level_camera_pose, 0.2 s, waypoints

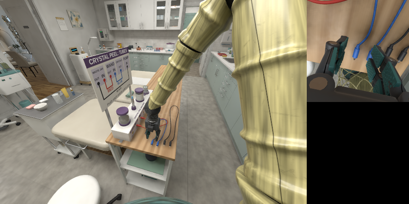R -4 562 423, 0 100 0, 96 0 -29, 50. Base. Camera 623, 0 57 82, 100 0 0
R499640356500600500596500471050 B500500500

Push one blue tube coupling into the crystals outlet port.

R499643355500600500593500463026
